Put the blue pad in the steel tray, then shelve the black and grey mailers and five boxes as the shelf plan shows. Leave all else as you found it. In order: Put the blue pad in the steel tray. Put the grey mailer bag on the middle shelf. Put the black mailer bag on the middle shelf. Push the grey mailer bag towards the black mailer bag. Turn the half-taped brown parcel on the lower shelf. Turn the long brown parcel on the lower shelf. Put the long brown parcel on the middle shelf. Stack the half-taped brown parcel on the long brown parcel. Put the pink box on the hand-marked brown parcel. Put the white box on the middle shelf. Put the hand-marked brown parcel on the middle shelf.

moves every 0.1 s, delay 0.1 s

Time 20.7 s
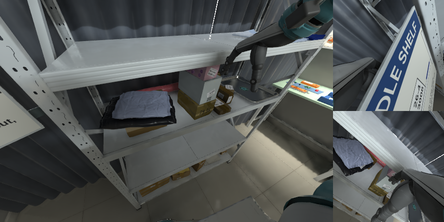C541 R553536330500600500470500595096t515488623i521606624m504606625e620526287 L386502281500600500531500405096t515512623i521394624m504394625e385493198 E482541

hold
L499495502502500501500
L498488506505500501500
L497476511509500503500
L495465516513500504500
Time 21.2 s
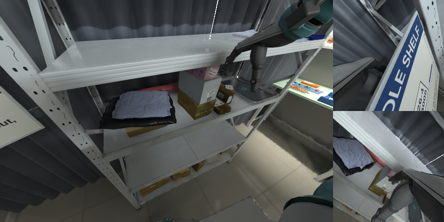C541 R553536330500600500470500595096t515488623i521606624m504606625e620526287 L385498283499600504530505405096t515512623i521394624m504394625e386493198 E482541

L494455520516500506500
L492450523519500506500
L492448525520500506500
L492448525520500507500
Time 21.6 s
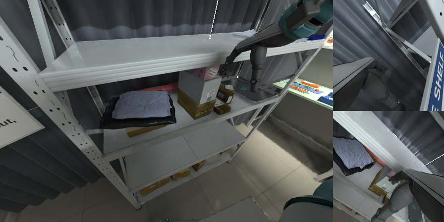C541 R553536330500600500470500595096t515488623i521606624m504606625e620526287 L382479292491596528529529409096t515512623i521394624m504394625e389488201 E482541

L495453520519501506500
L500460512517502505500
L509471499512504504500
L518483485508506503500
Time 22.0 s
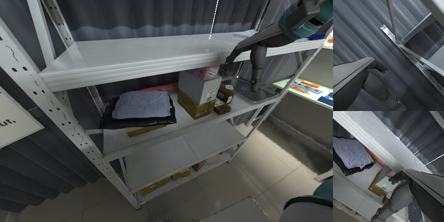C541 R553536330500600500470500595096t515488623i521606624m504606625e620526287 L381461300485585551524553418096t515512623i521394624m504394625e393484205 E482541

L529494471504508501500
L536501461502510500500
L540504456500512500500
L541505454500513500500e491517477
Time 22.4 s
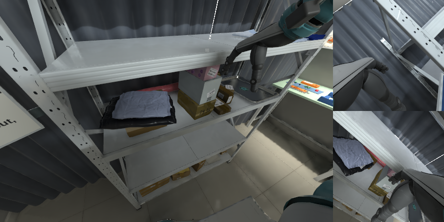C541 R553536330500600500470500595096t515488623i521606624m504606625e620526287 L394458288490582557513558419096t515512623i521394624m504394625e391487196 E482541

L539505457499512499500e492516482
L534505462499510499500
L526504471499508500500
L518502481499506500500
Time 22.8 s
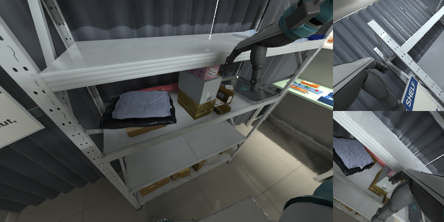C541 R553536330500600500470500595096t515488623i521606624m504606625e620526287 L409460271499582558501558418096t515512623i521394624m504394625e388494188 E482541

L510501490
hold
hold
hold
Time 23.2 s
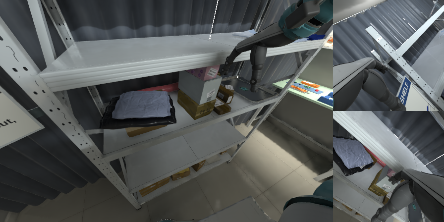C541 R553536330500600500470500595096t515488623i521606624m504606625e620526287 L413461267502582557497557418096t515512623i521394624m504394625e388495186 E482541

L500500500 B500498500
B498492501
B497483502
B495474503
B494466504
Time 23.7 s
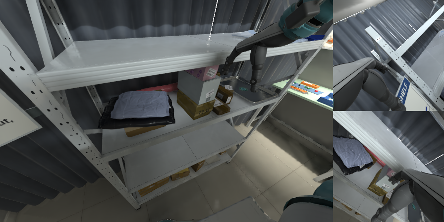C541 R554535330500600500470500595096t515488623i521606624m504606625e621526288 L413461267502582557498557418096t515512623i521394624m504394625e389495186 E482541

B492459505
B491452505
B490447506
B489442507
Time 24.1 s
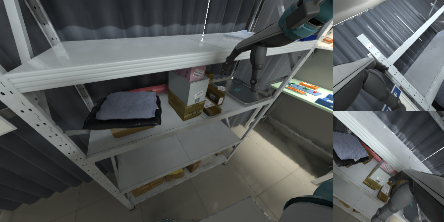C541 R554535330500600500470500595096t515488623i521606624m504606625e621526287 L413461267502582557497557418096t515512623i521394624m504394625e389495186 E482541

B489437507
B488434507
B488433507
B487432508
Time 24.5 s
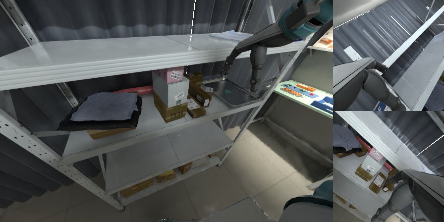C541 R553536330500600500470500595096t515488623i521606624m504606625e620526287 L413461267502582557497557418096t515512623i521394624m504394625e388495186 E482541

B487432508
B488433508
B488435507
B489438507
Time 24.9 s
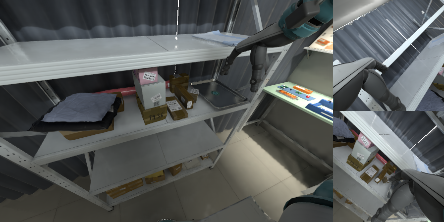C541 R553536330500600500470500595096t515488623i521606624m504606625e620526288 L413460267502582557497557418096t515512623i521394624m504394625e388495186 E482541

B489442507
B490447506
B491454505
B493461504
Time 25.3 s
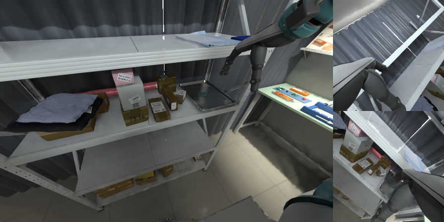C541 R553536330500600500470500595096t515488623i521606624m504606625e620526287 L413460267502582557497557418096t515512623i521394624m504394625e388495186 E482541

B494468504
B496476503
B497484502
B498492501
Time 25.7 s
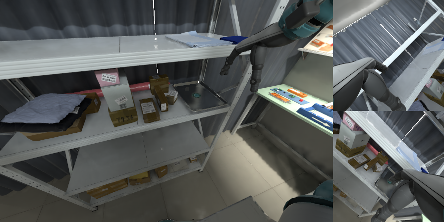C541 R553536330500600500470500595096t515488623i521606624m504606625e620526287 L413460267501582557497557418096t515512623i521394624m504394625e388495186 E482541

hold
hold
hold
hold
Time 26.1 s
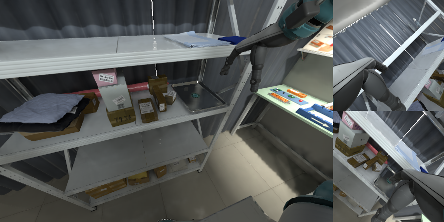C541 R553536330500600500470500595096t515488623i521606624m504606625e620526288 L413461267502582557497557418096t515512623i521394624m504394625e388495186 E482541

hold
hold
hold
hold
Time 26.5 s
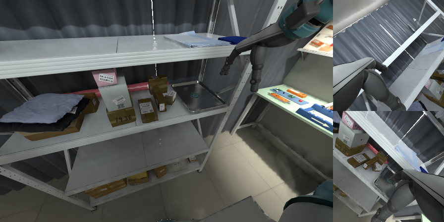C541 R553536330500600500470500595096t515488623i521606624m504606625e620526287 L413460267502582557497557418096t515512623i521394624m504394625e388495186 E482541

hold
R498495500497500503500 L498505501499497495500
R494488500494500507500 L494513503499492489500
R488480503490499512500 L488523506498487480500
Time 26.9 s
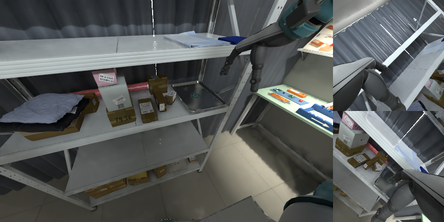C541 R553535330499600499470501595096t515488623i521606624m504606625e620526288 L413461267503582557500557418096t515512623i521394624m504394625e388495186 E482541

R483474507486498516500 L484531509498483473500
R479470510482498519500 L481537512498481467500
R477469512480498520500 L480541513498479465500
R476469512479498520500 L481544514497478463500
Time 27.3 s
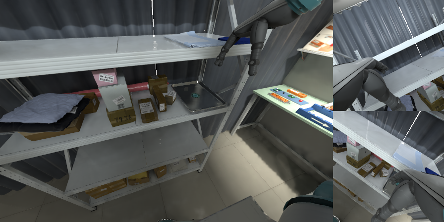C541 R546525331478595479466512593096t515488623i521606624m504606625e615522292 L408473270519580557538548421096t515512623i521394624m504394625e383503183 E482541

R476471511479498520500 L482547515496478463500
R476473510480498521500 L483548516493476463500
R477475510480499521500e486496512 L485548516490475463500
R479479509480501521500 L488548517487473463500
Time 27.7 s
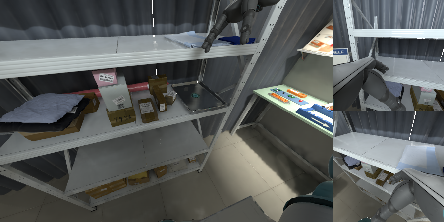C541 R535511335454575452457528586096t515488623i521606624m504606625e607518300 L401492277540567562578512438096t515512623i521394624m504394625e377514184 E482541

R480482508481503521500 L490548517485473463500
R482486507482504522500 L492547517484472464500e501490509
R484488506483505523500 L494546516484472464500
R487491505483507524500 L495546516485471464500
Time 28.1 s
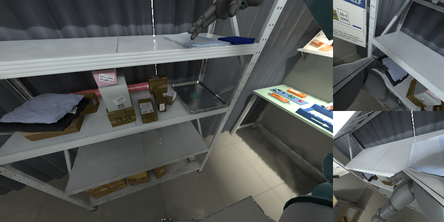C541 R525502338434542437449537578096t515488623i521606624m504606625e604520304 L397512284548557567587457475096t515512623i521394624m504394625e376514187 E482541

R489493504484508524500 L496547516487471465500
R493494504486508524500 L497550515488472464500
R495495503487509524500 L497552514489474463500
R497494503486509525500 L496552512489478461500
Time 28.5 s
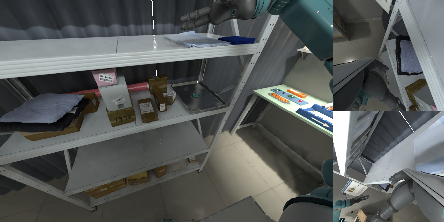C541 R520497340420502440444536575096t515488623i521606624m504606625e609529302 L395531291545546576555418517096t515512623i521394624m504394625e375512192 E482541

R499494503486509525500e516516484 L496550510490481459500
R501492503486508524500 L496547507489482458500
R503490504486508524500 L495544504488482458500
R505487504484507524500 L496540502486481459500
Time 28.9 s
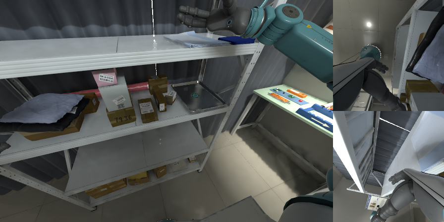C541 R520493341420463453442530576096t515488623i521606624m504606625e616536295 L394552295545533583493408540096t515512623i521394624m504394625e370525195 E482541

R508485505482506523500 L497537501484480460500
R510483505481504522500 L497533500484479462500e500551498
R511482505479502521500 L498531499485478463500e505560494
R510481504477500520500 L498529498489477463500e513564486
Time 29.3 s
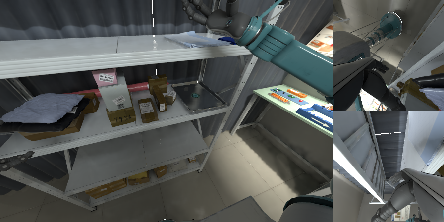C541 R523485344435429473439529574096t515488623i521606624m504606625e618541293 L392567296537527589434440545096t515512623i521394624m504394625e368544196 E482541

R511481503475498519500 L499525498493476463500
R511484503474496517500 L501521498497476464500
R511486502473495517500 L503518498500476465500
R511488501472494516500e483528514 L504515498502476465500
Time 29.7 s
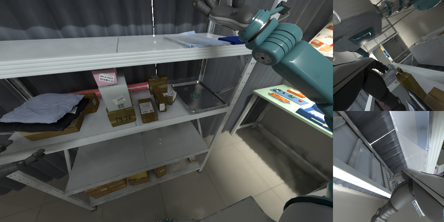C541 R528477347456410501429535561096t515488623i521606624m504606625e617549295 L391578296519523596403490521096t515512623i521394624m504394625e376569189 E482541

R511491500472494515500e481523515 L503514499503476465500
R509494499472494515500e481516515 L504512499503477465500
R508496499471494515500e484508514 L504510500503477464500
R508498498471493514500e485501513 L504509500503478462500
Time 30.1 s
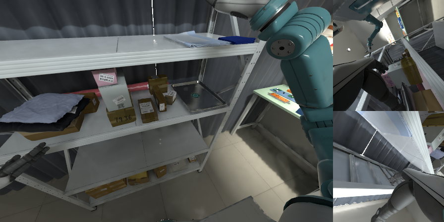C541 R533474348475410536416539539096t515488623i521606624m504606625e609558300 L391583295494517598409540488096t515512623i521394624m504394625e392588179 E482541

R507500498471493513500e490495511 L504509500503479461500
R506503498471494512500e492490510 L504508500503480460500
R506504497471495512500 L504507501503481459500
R505506497471495511500 L503507500503485461500
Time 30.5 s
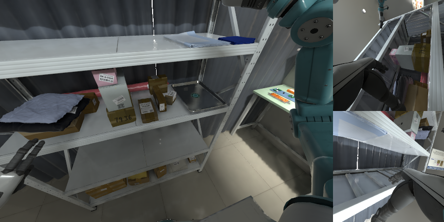C541 R537475348486428568407533515096t515488623i521606624m504606625e605557305 L392587295475522594452581468096t515512623i521394624m504394625e413601176 E482541

R505507498471495511500 L502506500503488465500
R505508498470496510500 L501505500502492474500
R505509498470496509500 L501503501502495483500
R504509498471497508500 L500501500501497492500
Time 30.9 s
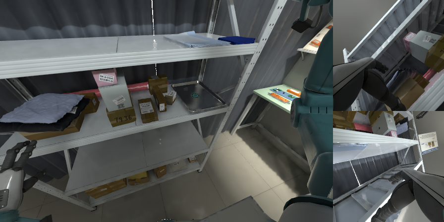C541 R539479348489461591402520497096t515488623i521606624m504606625e603550308 L393590295471533590503594466096t515512623i521394624m504394625e430607177 E482541

R504510499471498507500
R504509499473498506500
R503508499476499505500
R502506499482499504500
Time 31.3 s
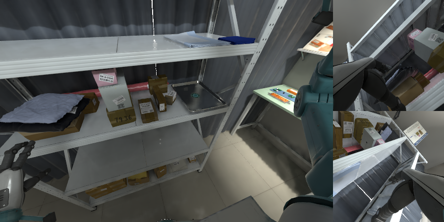C541 R541484348488499599401506488096t515488623i521606624m504606625e602542309 L393590295471534589511594467096t515512623i521394624m504394625e433608178 E482541

R502504499489500502500
R501502500495500501500
hold
hold
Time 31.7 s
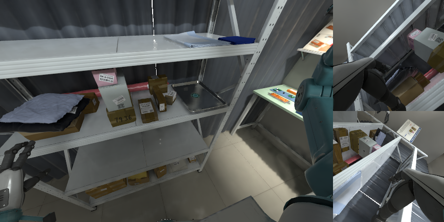C541 R541487347487517598401500487096t515488623i521606624m504606625e601539310 L393590295471534589511594467096t515512623i521394624m504394625e433608178 E482541

hold
R500502500 L500503500
R500509501e503508499 L500510501e498508500
R500518502e506515498 L500518501e497516499
R499524502e506520498 L500523501e497520499
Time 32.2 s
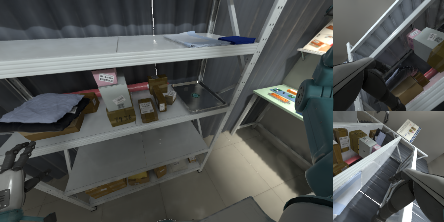C541 R541487347487517598401500487096t515488623i521606624m504606625e602539310 L393591295471534590510594467096t515512623i521394624m504394625e433608178 E482541

R500522500e506519498 L500522500e499519499
R501517499e504516500 L500517499e498518499
R501509498e503508500 L500509499e498511499
Re502501499 Le498503499
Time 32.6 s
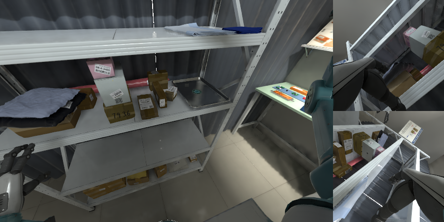C541 R542487346487517598401500487096t515488623i521606624m504606625e605538307 L394591293471534589510594467096t515512623i521394624m504394625e433607176 E482541

R500499499
hold
hold
hold
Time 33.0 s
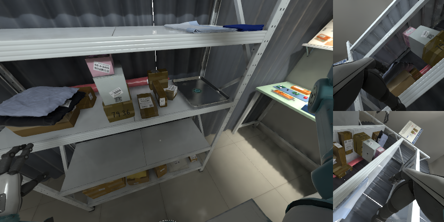C541 R542487345487517598401500487096t515488623i521606624m504606625e605537306 L394590293471534590510594467096t515512623i521394624m504394625e432607175 E482541

L500500500 E504496
E522477
E546451
E565431
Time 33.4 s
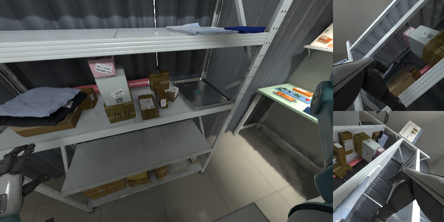C539 R545487344490517598401500489096t515488623i521606624m504606625e607538303 L395591295474534590510594467096t515512623i521394624m504394625e431607176 E484539

E565432
E546452
hold
hold
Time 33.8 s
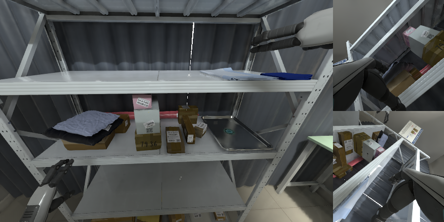C524 R573493327515517597401500515096t515488623i521606624m504606625e623544272 L415597317497534594501594466096t515512623i521394624m504394625e420613194 E498524

hold
hold
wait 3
Ri499500500m500493500
Ri497500500m500467494
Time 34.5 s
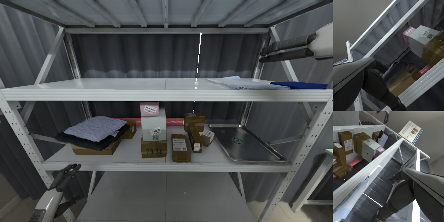C522 R576494324518517597402500518096t515488623i521606624m504606625e624544268 L418598320500534594500594466096t515512623i521394624m504394625e419614196 E500522

Ri495500500m501444473
Ri495500500m502448456
Rm502471460
Rm501491477
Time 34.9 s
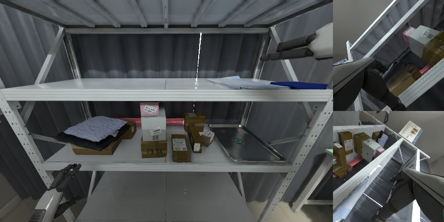C522 R576494324518517597402500518073t515488623i516605624m505547592e624544268 L418598320500534594500594466096t515512623i521394624m504394625e419614196 E500522

Rm500497491
Rm500499494
hold
hold
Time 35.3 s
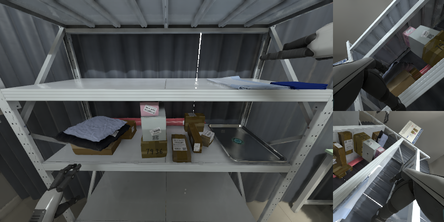C522 R576494324518517597402500518072t515488623i515605624m506543576e624544268 L418598320500534594500594466096t515512623i521394624m504394625e419614196 E500522

hold
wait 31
R501501508498501501500t500502501i500492502
R502501518495502501500t500507502i500487502
R503502532492504502500t500512501i500484501
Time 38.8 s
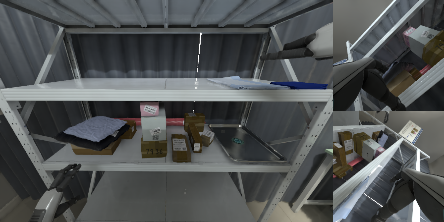C522 R576494325518518597402500519071t515488623i515604624m506543574e624544268 L418598320500534594500594466096t515512623i521394624m504394625e419614196 E500522

R504502543489506503500t500512501i500488500
R506504553486508504500t500510500i500491500
R507505558485508504500
R508508560484507504500t500504498
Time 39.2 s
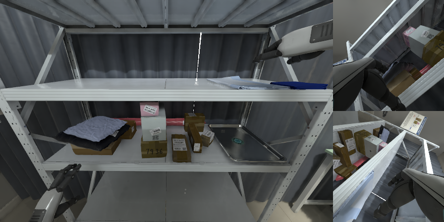C522 R578496342524534591404499526048t515502626i515587625m506543574e617540277 L418598320500534594500594466096t515512623i521394624m504394625e419614196 E500522

R509511558484506505500t500504500i500500499
R510514551485504505500t500507500i500490499m500500499
R510514542487502504500t500501500i500499500m501500500
R508511530490501503500t500503499
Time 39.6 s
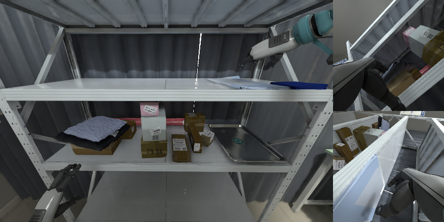C522 R582501365528556578406500534041t515507625i515582625m506543574e604531286 L418598320500534594500594466096t515512623i521394624m504394625e419614196 E500522

R505508519494501502500
R502504509t500502500i500502500
R501501503499500501500m499500500
hold
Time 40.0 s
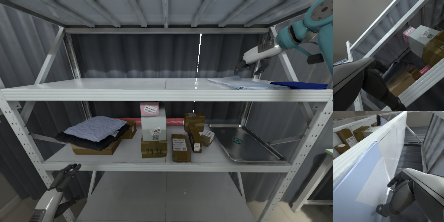C522 R584505373527564572406500535038t515510624i515583626m507543574e598526289 L418598320500534594500594466096t515512623i521394624m504394625e419614196 E500522

hold
hold
R501507504
R502513508499501500500
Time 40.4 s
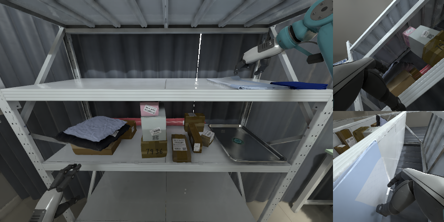C522 R584505374526565571406500535038t515510624i515583625m506543574e597526289 L418598320500534594500594466096t515512623i521394624m504394625e419614196 E500522

R502517509
R502516508499500501500
R501512505499500501500
R501509502
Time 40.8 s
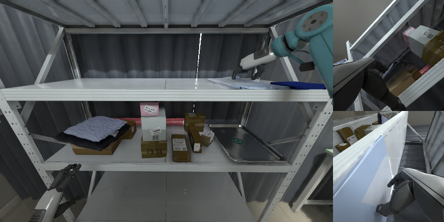C522 R585511377527566570406500535038t515510624i515583625m506543574e598529290 L418598320500534594500594466096t515512623i521394624m504394625e419614196 E500522

R500505500
hold
hold
Rt500502500i500497500
R500501500t500504500i500495500
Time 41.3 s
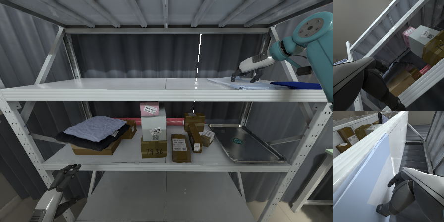C522 R585513377526566570406500535038t515510624i515583625m506543574e598531290 L418598320500534594500594466096t515512623i521394624m504394625e419614196 E500522

hold
Rt500504500i500495500
R500501500t501504500i500495500
Rt501504500i500495500
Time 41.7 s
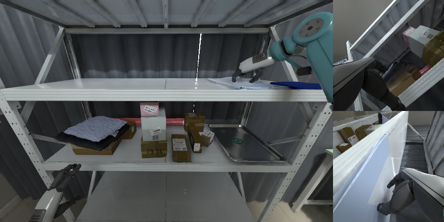C522 R585514377526567570406500535032t514514624i515578626m506543574e599531290 L418598320500534594500594466096t515512623i521394624m504394625e419614196 E500522

Rt501504500i500495500
Rt501504500i500494500
R500501501t501504500i500494500
Rt500505500i500494500
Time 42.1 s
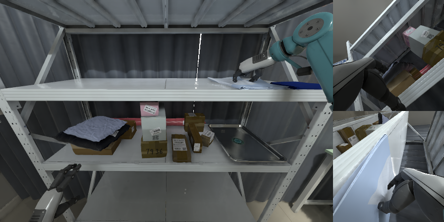C522 R585514377526567570406500535026t515517624i515573626m506543574e599531290 L418598320500534594500594466096t515512623i521394624m504394625e419614196 E500522

Ri500494500
Rt501505500i501493500
Rt501505500i500493500
Rt501505500i500493500
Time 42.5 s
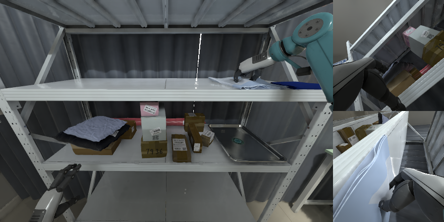C522 R585514377526567570406500535019t514521625i515568626m506543574e599531290 L418598320500534594500594466096t515512623i521394624m504394625e419614196 E500522

Rt501505500i501492500
Rt501506500i501492500
Rt501506500i501491499
Rt501506500i501491499
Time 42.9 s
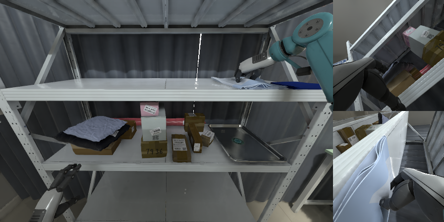C522 R585514377526566570406500535011t514526625i515561627m506543574e599531290 L418598320500534594500594466096t515512623i521394624m504394625e419614196 E500522

Rt500506500i501491499
Rt501507500
Rt501507499i501492498
Rt501508499i501492498
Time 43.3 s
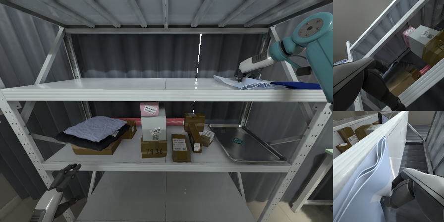C522 R585514377526566570406500535004t514531625i516555627m506543574e599531290 L418598320500534594500594466096t515512623i521394624m504394625e419614196 E500522

R501501500t501509499i501496499
Rt502510497i502491497
Rt503524491i504477490m501500497
Rt505535483i507464480
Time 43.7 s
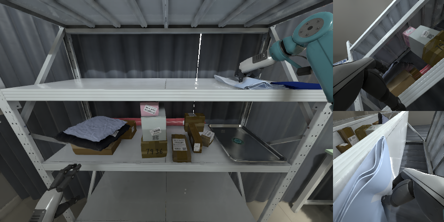C522 R585513377526566570406500535000t514534625i517553626m506543574e599531290 L418598320500534594500594466096t515512623i521394624m504394625e419614196 E500522

Rt506538481i508462477m500500497
R501501501m500500497
Ri508463477m500500497
Rm500500497
Rm500500497
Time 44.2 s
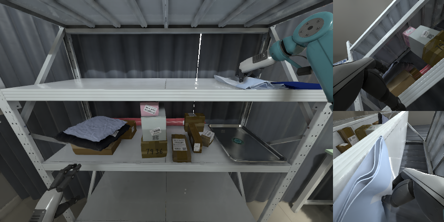C522 R585513377526567570406500535000t514535625i517551626m506543569e598531290 L418598320500534594500594466096t515512623i521394624m504394625e419614196 E500522

Rm500500497
Rm500500497
Rm500500497
R500497499501500499500m500501498
R500489495503500499500m500501498
